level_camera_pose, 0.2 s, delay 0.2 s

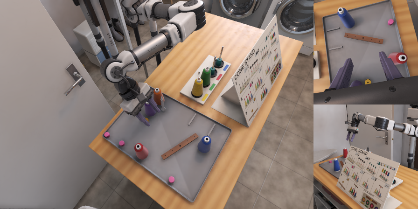R -83 602 300, 42 86 -28, -57 0 -82, 55. Base. Camera 820, -9 86 50, 99 11 0
R479650325542586472443500418055 B500500500

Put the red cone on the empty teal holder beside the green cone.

R465659309541586471443500418055
